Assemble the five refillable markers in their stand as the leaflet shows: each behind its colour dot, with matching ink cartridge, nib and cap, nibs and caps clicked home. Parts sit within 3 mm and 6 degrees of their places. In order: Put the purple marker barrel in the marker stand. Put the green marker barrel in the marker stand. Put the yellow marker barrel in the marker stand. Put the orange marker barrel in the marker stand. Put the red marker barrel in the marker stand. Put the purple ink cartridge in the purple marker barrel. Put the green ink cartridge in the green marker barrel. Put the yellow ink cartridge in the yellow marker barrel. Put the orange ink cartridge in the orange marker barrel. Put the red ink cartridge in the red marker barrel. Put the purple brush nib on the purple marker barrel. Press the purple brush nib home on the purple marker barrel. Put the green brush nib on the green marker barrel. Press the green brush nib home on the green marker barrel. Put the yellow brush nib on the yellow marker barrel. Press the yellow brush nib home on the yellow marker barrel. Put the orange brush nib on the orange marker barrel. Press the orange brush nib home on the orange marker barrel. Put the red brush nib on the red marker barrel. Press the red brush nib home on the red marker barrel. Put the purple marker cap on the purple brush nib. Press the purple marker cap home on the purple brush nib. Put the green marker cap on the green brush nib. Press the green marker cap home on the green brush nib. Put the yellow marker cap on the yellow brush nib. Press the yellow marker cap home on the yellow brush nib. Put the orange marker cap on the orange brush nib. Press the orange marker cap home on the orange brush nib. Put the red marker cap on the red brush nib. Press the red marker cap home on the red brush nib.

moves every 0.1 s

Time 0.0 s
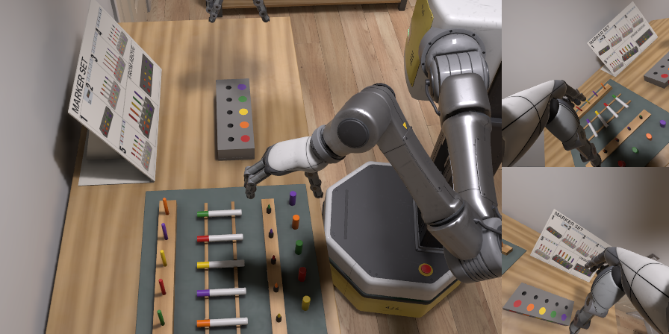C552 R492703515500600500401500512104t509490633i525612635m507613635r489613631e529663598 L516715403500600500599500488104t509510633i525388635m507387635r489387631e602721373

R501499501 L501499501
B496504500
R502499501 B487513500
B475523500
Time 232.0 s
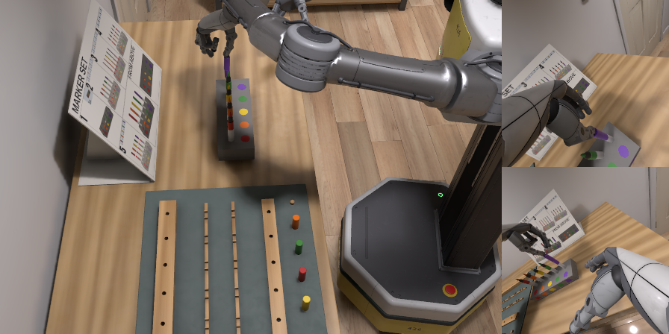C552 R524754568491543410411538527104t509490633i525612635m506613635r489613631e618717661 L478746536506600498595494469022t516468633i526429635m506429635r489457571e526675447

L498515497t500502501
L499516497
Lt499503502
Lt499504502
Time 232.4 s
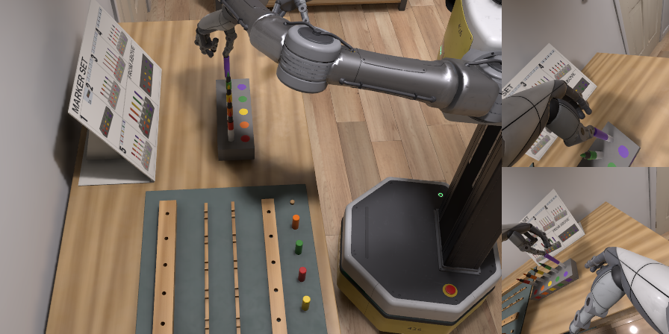C552 R524754568491542410411538527104t509490633i525612635m506613635r489613631e618717661 L478746536507600498595493469022t516467633i526429635m506429635r489457571e526676447

L500510497
L501504498
L501497499t499503501
L502492499
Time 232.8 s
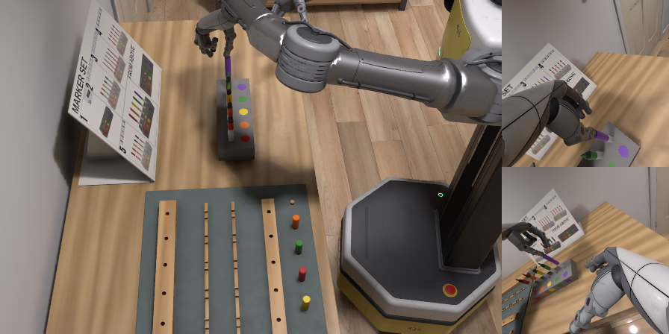C552 R523754568491542410412538527104t509490633i525612635m506613635r489613631e618717661 L477745536507600498595492469026t515471635i526429635m506429635r489457571e526676447

L503491498
Lt500499500
Lt500498499
hold
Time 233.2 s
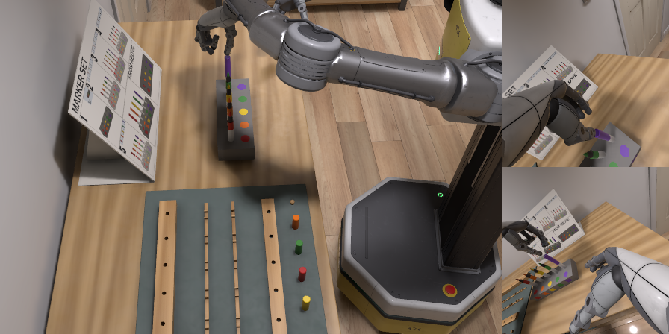C552 R524754568491543410411538527104t509490633i525612635m506613635r489613631e618717661 L478743535506600498595494469025t515471635i526429635m506429635r489457571e526674446

L501499499
L503495494
L506490486
L511491472501499500500
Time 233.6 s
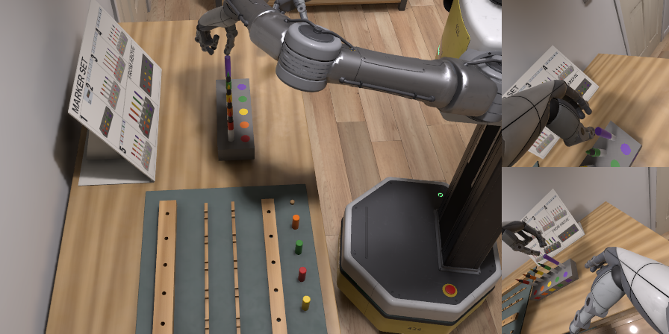C552 R523754568491542410411538527104t509490633i525612635m506613635r489613631e618717661 L479742533506600498595494469024t515470634i526429635m506429635r489457571e527673444

L515495459501498501500
L518499450500498501500
L520499448500498500500e513491455
L520500447500497499500
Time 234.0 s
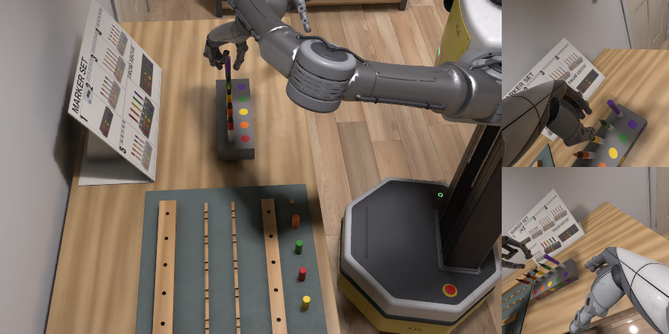C552 R524754568491542410411538527104t509490633i525612635m506613635r489613631e618717661 L486741515504600499596496472024t515470634i526429635m506429635r489457571e532669426

L520500447499497500500
L520500446499498500500
L520500446499498500500
L520501446500497500500
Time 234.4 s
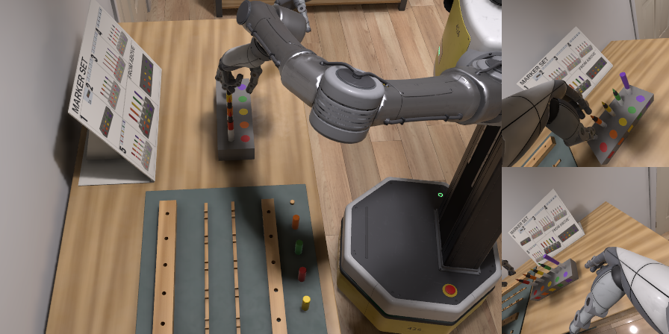C552 R524754568491542410411538527104t509490633i525612635m506613635r489613631e618717661 L494741494503600499597497475024t515470634i526429635m506429635r489457571e541667406

L521502446
L520504446499498499500e532501457
L520507446499497499500e534502459
L520510447500497500500e536505461
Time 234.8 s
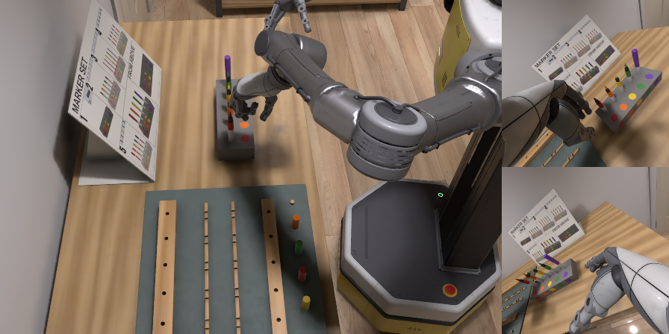C552 R524754568491542410411538527104t509490633i525612635m506613635r489613631e618717661 L502742473503600500598497478024t515470634i526429635m506429635r489457571e555667388

L520512448500498500500
L520514449500498500500
L519515449499497500500
L519517450499497500500
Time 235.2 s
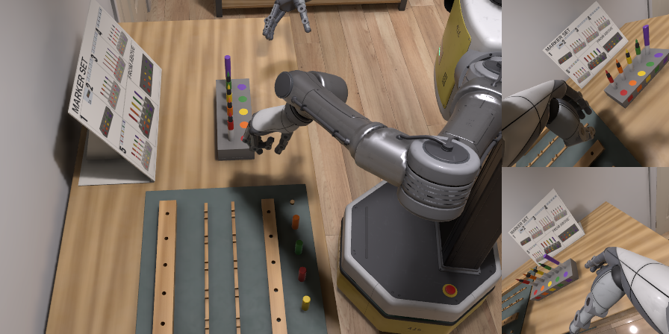C552 R524754568491543410411538527104t509490633i525612635m506613635r489613631e618717661 L510748452502600500598498482024t515470634i526429635m506429635r489457571e572670372

L519518451500498500500
L519517451500498500500
L519517450500497501500
L519517450500497501500
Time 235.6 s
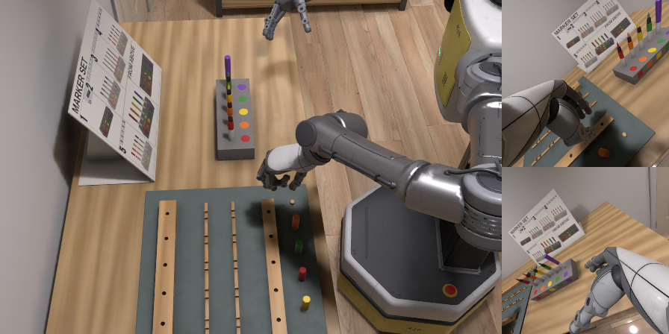C552 R524754568491543410411538527104t509490633i525612635m506613635r489613631e618717661 L518755431501600500599499485024t515470634i526429635m506429635r489457571e593674362

L519518451500498500500
L517520455500498500500
L515523460500498500500
L511523472
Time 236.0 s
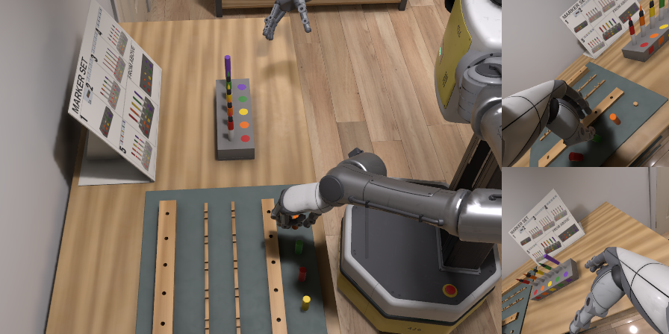C552 R524754568491543410411538527104t509490633i525612635m506613635r489613631e618717661 L525763415500600500599500488024t515470634i526429635m506429635r489457571e610675359

L507520485500499500500
L503512495
hold
hold
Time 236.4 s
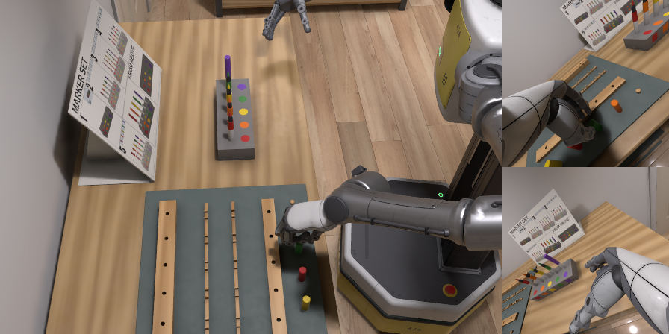C552 R523754568491543410411538527104t509490633i525612635m506613635r489613631e618717661 L527770409501600500599500489024t515470634i526429635m506429635r489457571e611675359

hold
hold
L500499501
hold
L500499501
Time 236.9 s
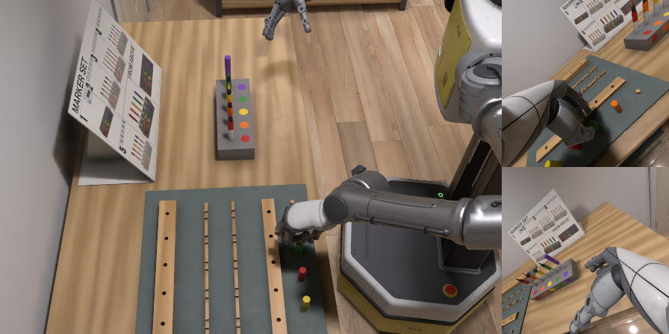C552 R523754568491543410411538527104t509490633i525612635m506613635r489613631e618717661 L527770409500600500599500489024t515470634i526429635m506429635r489457571e610675359

hold
hold
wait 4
L502506500500500501500
L502513500
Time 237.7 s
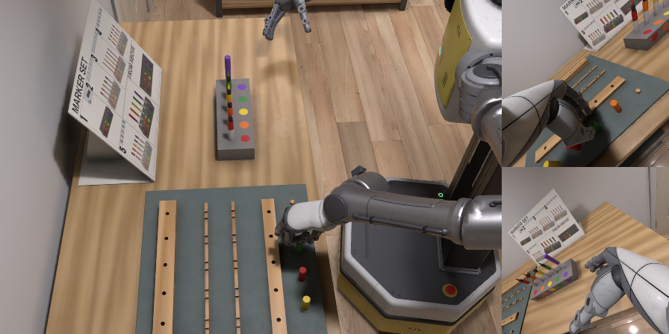C552 R524754568491543410411538527104t509490633i525612635m506613635r489613631e618717661 L527772409500600500599500489024t515470634i526429635m506429635r489457571e610675359

L501517500
L501516500t500499500i500501500m500502500
L501512500t501496500i500504500m500505500
L501505500i500504500
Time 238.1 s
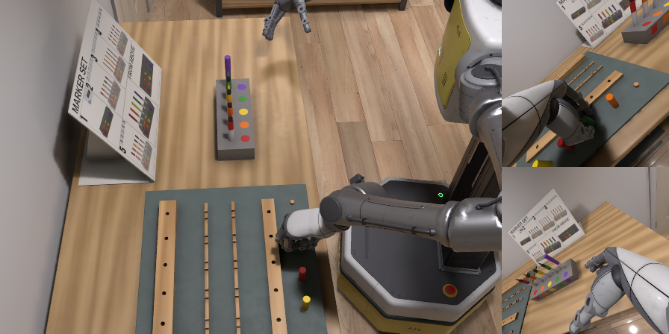C552 R523754568491543410411538527104t509490633i525612635m506613635r489613631e618717661 L527778409500600500599500489019t516467634i526432635m506432635r489457571e605676359

L501501500499499500500t501496500i500505500m500505500
Lt500497500i500505500m500505500
Lt500497500i500505500m500505500
Lt500497500i500505500m500505500
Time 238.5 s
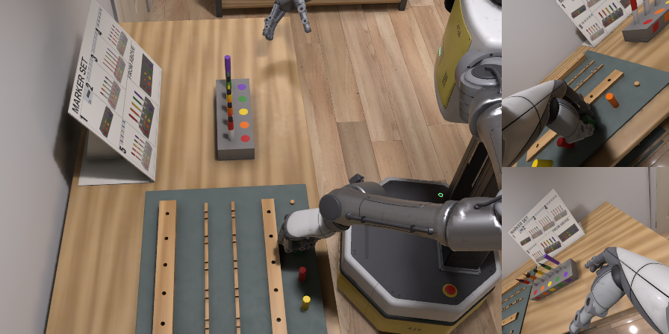C552 R523754568491543410411538527104t509490633i525612635m506613635r489613631e618717661 L527778409500600500599500490010t516464634i526437636m506438636r489457571e605676359

Lt500501500i500505500m500505500
Lt500498499i499501499m500501499
L502498500t501492498i499502499m500502498r500500498
L502491500t501487496i499503498m500503497r500500497
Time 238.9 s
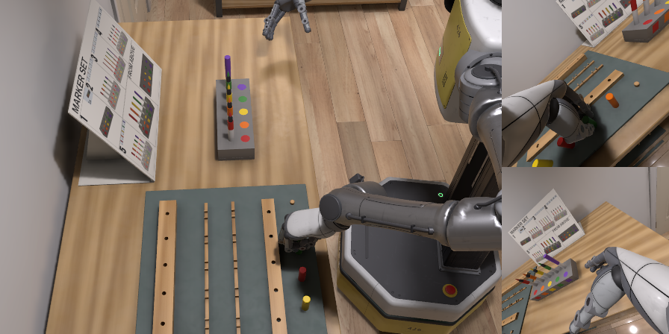C552 R523754568491543410411538527104t509490633i525612635m506613635r489613631e618717661 L527777409500600500599500490008t516463634i526438635m506439635r489457570e605676359

L501482501t501488497i499505498m500504498r500500497
L499471505t501490497i499506498m500505498r500500497
L496465512500501500500t500491497r500500497
L491464527500502500500t500491497r500500497
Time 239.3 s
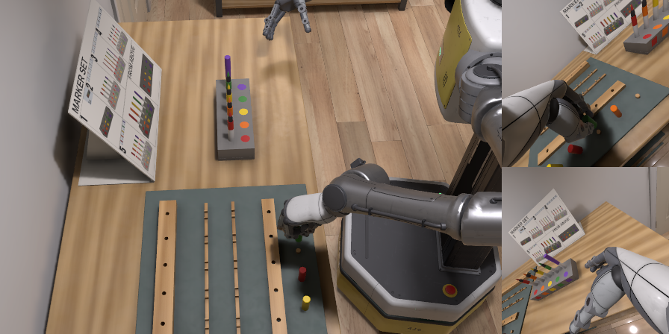C552 R524754568491543410411538527104t509490633i525612635m506613635r489613631e618717661 L526767411500600499599500489007t517462634i526438635m507439635r489456566e609675359

L486467540500503500500t500491497r500499497
L483472548500503500500t500490497i498506498r500499497
L482475551500503500500t500490497r500499497e452495513
L483476552501503500500t500490497e449491519
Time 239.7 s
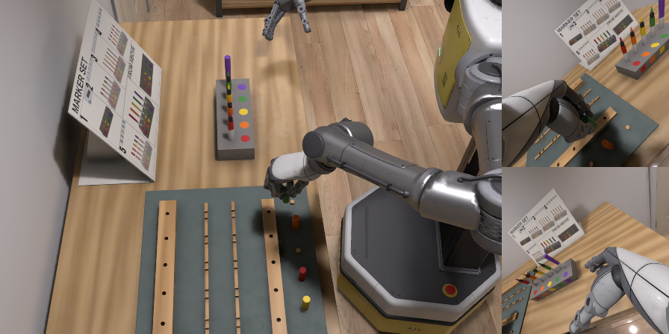C552 R523754568491543410412538527104t509490633i525612635m506613635r489613631e618717661 L518754432500600499599500485007t517462634i526438635m507440635r489455562e595674362

L483476551500503500500t500490497r500499498e449490522
L483477551500503500500t500490497e449491525
L483477551500503501500t500490497r500498499
L482478551501503501500t500490497
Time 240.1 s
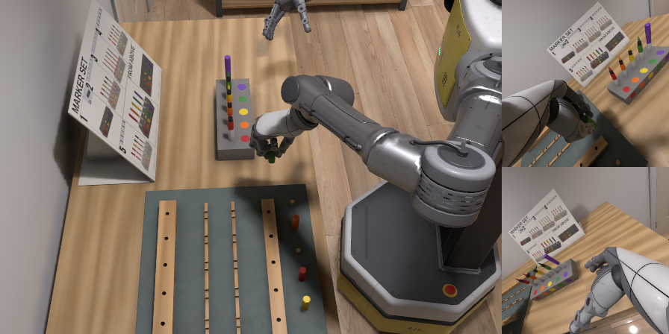C552 R523754568491543410411538527104t509490633i525612635m506613635r489613631e618717661 L510745453500600499598500481007t517462634i526438635m507440635r489454560e575670371

L482479552501503500500t500490497
L482481553500503500500t500490497
L482484553500503501500t500490497e458490543
L482488554500503501500t500490497e461491545
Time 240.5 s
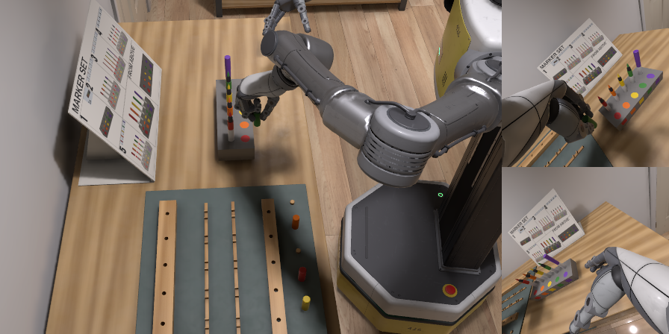C552 R523754568491543410411538527104t509490633i525612635m506613635r489613631e618717661 L502738475500600499597500477007t517462634i526438635m507440635r489453560e557666386

L482492554501503501500t500490497e464494546
L482496554501503500500t500490497
L481497554501503501500t500490497
L481499554500503501500t500490497
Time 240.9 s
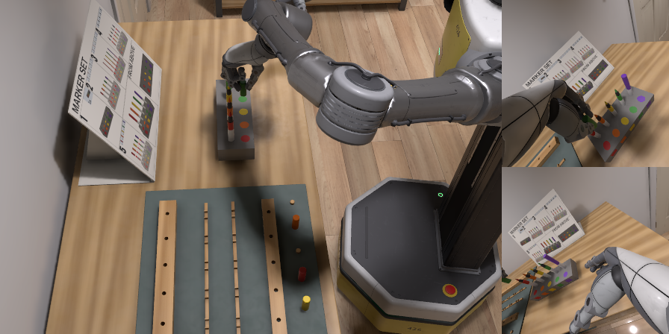C552 R523754568491543410411538527104t509490633i525612635m506613635r489613631e618717661 L493736498501600500596499473007t517462634i526438635m507440635r489453560e542664406

L481500554501503501500t500491497
L482501552501503501500t500491497
L483503547t500490497
L488508534501501501500t500490498
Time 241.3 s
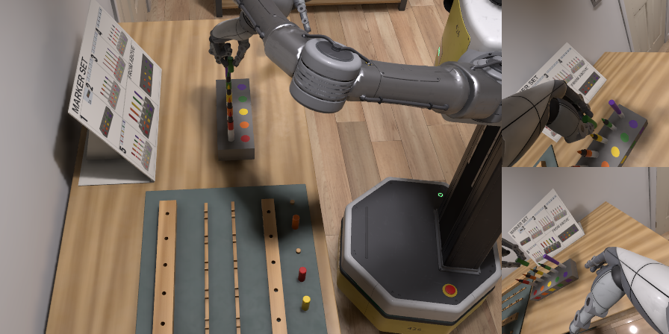C552 R523754568491543410411538527104t509490633i525612635m506613635r489613631e618717661 L485738519501600499595499470007t516462634i526438635m507440635r489453560e532667426

L493511519501501501500t500490498
L497508506t500490497
L499503500t500490497
Lt500490497
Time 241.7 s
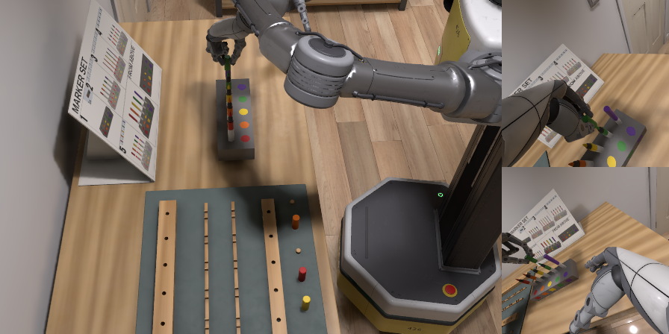C552 R524754568491543410411538527104t509490633i525612635m506613635r489613631e618717661 L484741522500600500595500469007t516462634i526438635m507440635r489453560e530670431

Lt500490497
Lt500490497
Lt499490497
L501499497t499490497
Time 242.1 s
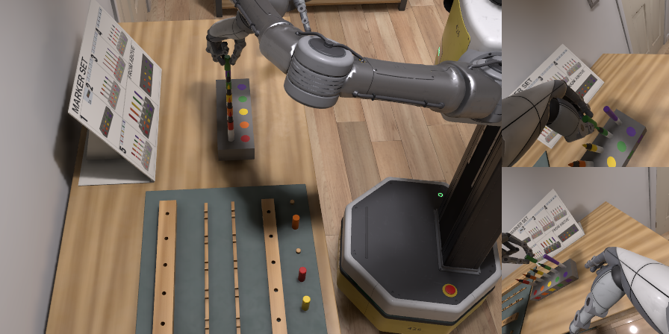C552 R524754568491542410411538527104t509490633i525612635m506613635r489613631e618717661 L484741522500600500595500469007t516462634i526438635m507440635r489453560e530670431

Lt499490497
Lt499490497
Lt499490497
Lt499490497
Lt499490497
Lt499490497
Lt499490497m500504499
Lt499490497
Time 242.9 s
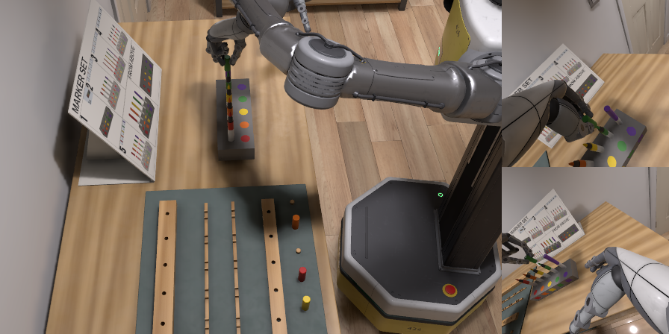C552 R524754568491542410411538527104t509490633i525612635m506613635r489613631e618717661 L484741522500600500595500469007t516462634i526438635m507440635r489453560e530670431

Lt499490497m500504498
Lt499490497
Lt499490497
Lt499490497
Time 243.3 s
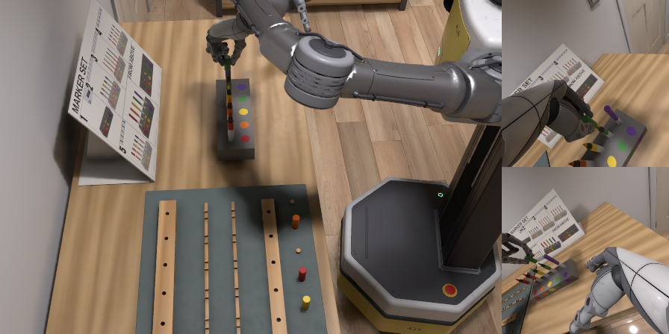C552 R524754568491542410411538527104t509490633i525612635m506613635r489613631e618717661 L484741522500600500595500469007t516462634i526438635m507439635r489453560e530670431

L502500498t499490497
L502502497501500499500t499490497
L502506497502500499500t499490497
L501510498t499490497i499506498e498506500
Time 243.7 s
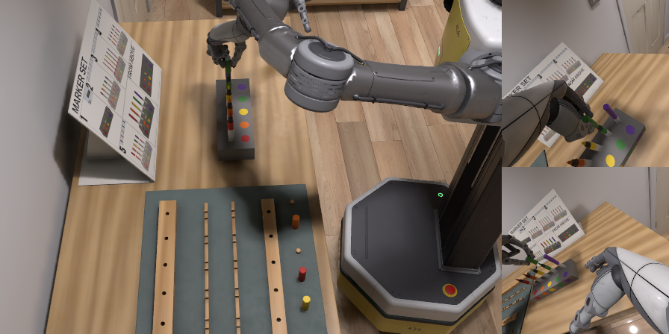C552 R524754568491543410411538527104t509490633i525612635m506613635r489613631e618717661 L484743521501600502595500469007t516462634i526438635m507439635r489453560e530671430

L501512499t499490497e498505503
L501513499t499490497
L501513499t499490497
L501511499t499490497
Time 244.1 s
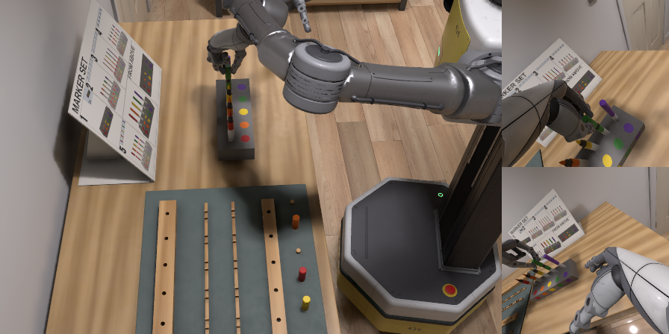C552 R524754568491542410411538527104t509490633i525612635m506613635r489613631e618717661 L484748521501600502595500469007t516462634i526438635m507439635r489453560e529673430

L501509499t499490497
L501506499t499490497
L501503499t499495498i499503499m500502499
Lt500499500i500501500m500501500
Lt500501500i500499500m500499500
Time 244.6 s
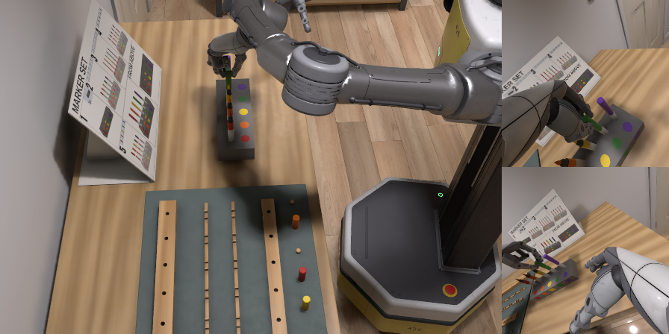C552 R524754568491543410411538527104t509490633i525612635m506613635r489613631e618717661 L484750521501600502595500469009t516463634i526438636m507439636r489453560e529674431

Li500499500
Lt500501500i500499500m500499500
Li500498500m500498500
Lt499505500i500494500m500494500
Lt499506500i500493500m500491500r500502505
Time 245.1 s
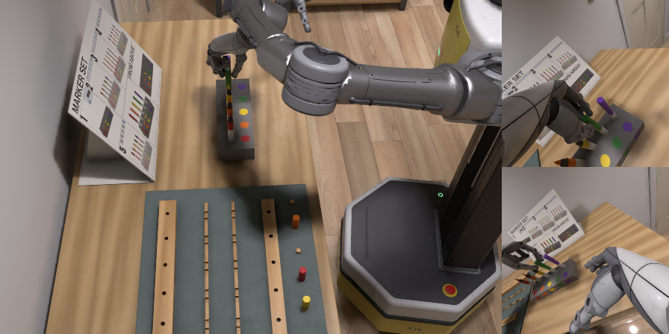C552 R523754568491542410411538527104t509490633i525612635m506613635r489613631e618717661 L484751521501600502595500469017t516467634i526433636m507434635r489453560e529674431

hold
Lt500501500m500497500r500501506
Lr500501506
Lr500501505
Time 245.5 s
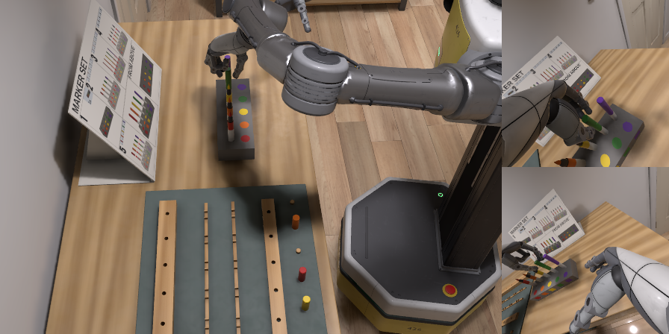C552 R524754568491542410411538527104t509490633i525612635m506613635r489613631e618717661 L484751521501600502595500469024t515469634i526429636m507429635r489456569e529674431

L501495499i499500500
L501489499499500499500r500501502
L500484499498500498500
L500484500498500497500
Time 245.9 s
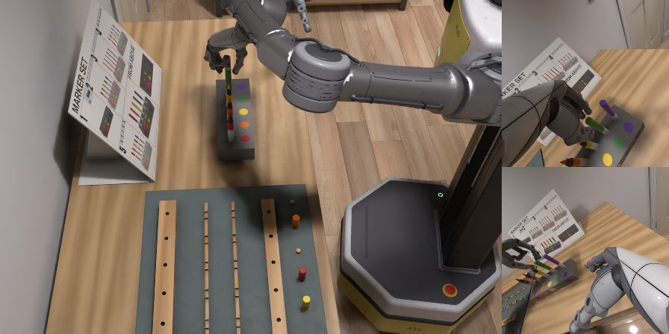C552 R524754568491542410411538527104t509490633i525612635m506613635r489613631e618717661 L484746521503600500595497469024t515469634i525429636m507429635r489457571e529673431

L496488501
L490494503499500498500
L488499504499500498500
L489501504
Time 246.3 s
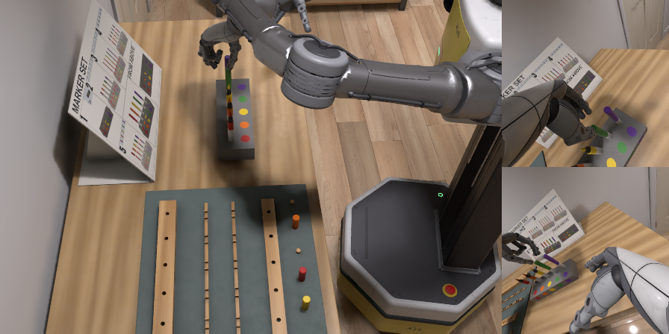C552 R523754568491543410411538527104t509490633i525612635m506613635r489613631e618717661 L480745523506600498595493469024t515469634i525429636m507429635r489457572e528673434

L493503502
L497506499
L500509497
L500513497
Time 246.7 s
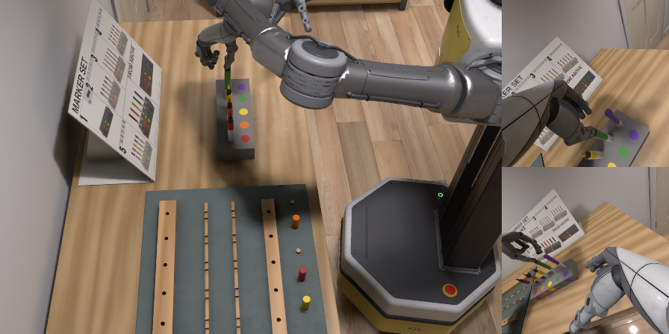C552 R524754568491543410411538527104t509490633i525612635m506613635r489613631e618717661 L479746523506600499595494469022t516468634i525429636m507429635r489457572e528674435

L499515497t500501500
L499516497t500502501
L499517496t499503501
L499517496499500501500t499504502
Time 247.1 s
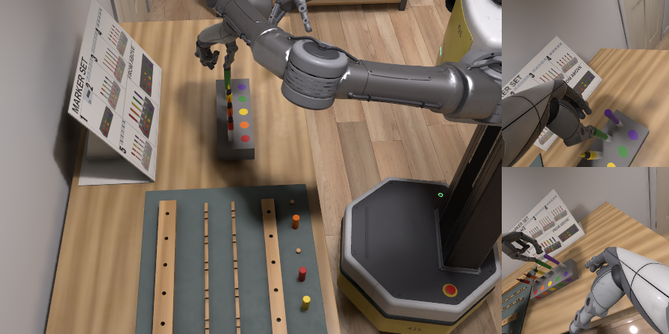C552 R524754568491542410411538527104t509490633i525612635m506613635r489613631e618717661 L478746524507600499595493469022t516467633i525429636m507429635r489457572e527675435

L499513496
L501507497t499505502
L501501498
L502494499
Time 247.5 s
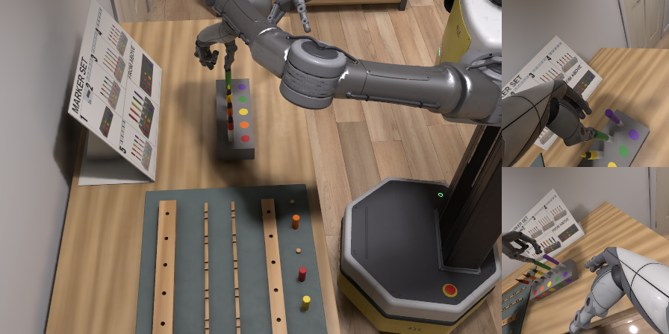C552 R523754568491542410412538527104t509490633i525612635m506613635r489613631e618718661 L478745523507600498595492469026t515471635i525429636m507429635r489457572e528675435

L503491499
Lt500499500
Lt500498500
hold
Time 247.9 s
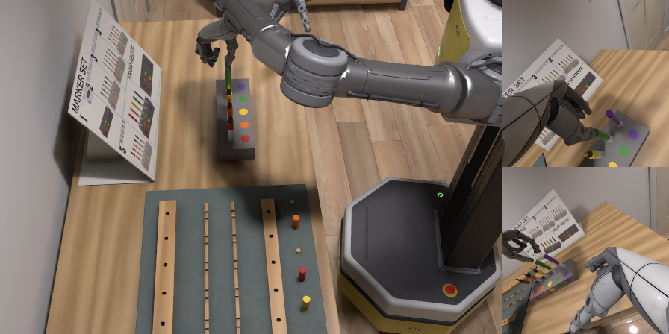C552 R524754568491543410411538527104t509490633i525612635m506613635r489613631e618717661 L479743523506600498595494469025t515471635i525429636m507429635r489457572e528673435

hold
L502495493t500499499
L505490484500499500500
L511490469500497500500
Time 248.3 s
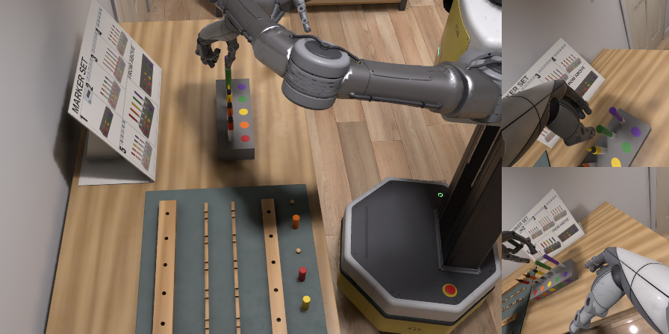C552 R523754568491542410411538527104t509490633i525612635m506613635r489613631e618717661 L480741520506600498595494470024t515469634i525429636m507429635r489457572e529672432

L515495456500496501500
L517498447500495501500e516491456
L518500443500495500500e519492454
L519500443500495500500
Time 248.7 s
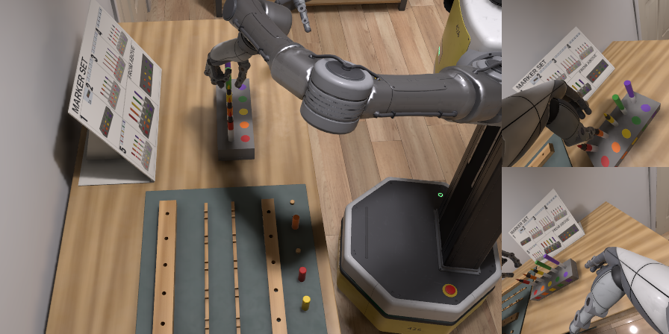C552 R524754568491542410411538527104t509490633i525612635m506613635r489613631e618717661 L487741498504600499597496476024t515469634i525429636m507429635r489457572e536668415

L519500443500495500500
L519500443499495499500
L519501443499495499500
L519503443499495500500
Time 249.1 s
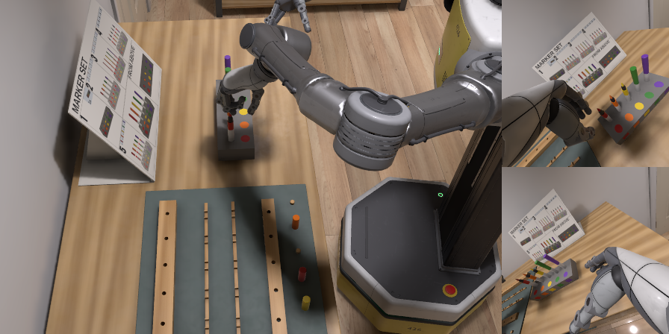C552 R524754568491542410411538527104t509490633i525612635m506613635r489613631e618717661 L495741476504600499599496483024t515469634i525429636m507429635r489457572e548667395

L519505443500495500500
L519508443500495500500e538503462
L518509444499495500500
L518510445499495500500
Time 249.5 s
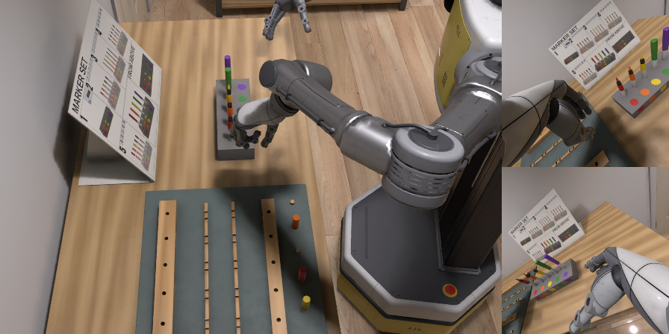C552 R524754568491543410411538527104t509490633i525612635m506613635r489613631e618717661 L502744456503600500599497489024t515469634i525429636m507429635r489457572e565669378

L518511445500495500500
L518513445500495500500
L518513446500495500500
L518513446499495500500
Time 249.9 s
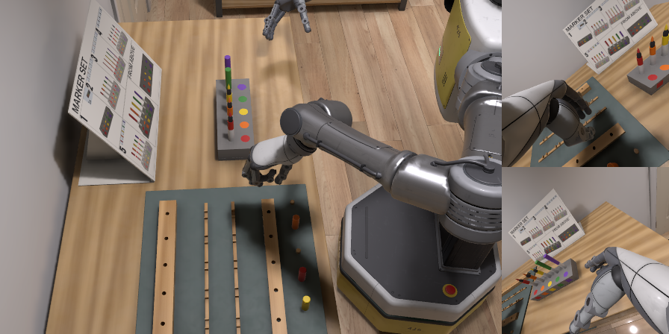C552 R524754568491543410411538527104t509490633i525612635m506613635r489613631e618717661 L510750431502600500600498497024t515469634i525429636m507429635r489457572e585672366

L518512446499495500500
L518512446500495500500
L518513446500495501500
L518513446500495501500
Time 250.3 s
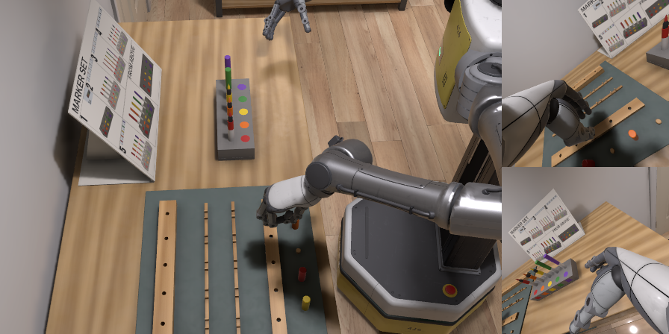C552 R524754568491543410411538527104t509490633i525612635m506613635r489613631e618717661 L518755408501600500600499504024t515469634i525429636m507429635r489457572e605674360

L518512447500495500500
L518512446500495500500e540503496
L518513447500495501500
L517516449500495501500
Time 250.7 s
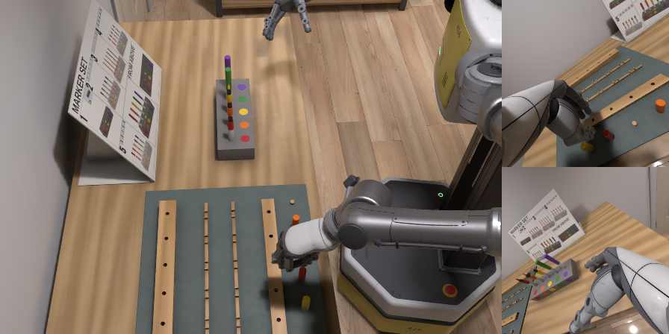C552 R524754568491543410411538527104t509490633i525612635m506613635r489613631e618717661 L525761386500600500599500511024t515469634i525429636m507429635r489457572e622675358

L517520454500495500500
L511521468
L506519483
L503512494499499501500
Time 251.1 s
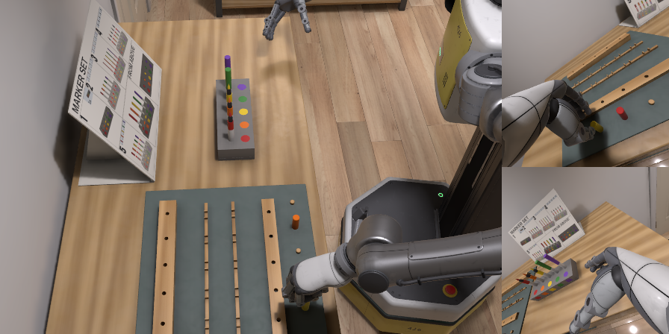C552 R523754568491543410411538527104t509490633i525612635m506613635r489613631e618717661 L529769375501600501599499515024t515469634i525429636m507429635r489457572e626675359

hold
hold
L501498501500500500500
hold
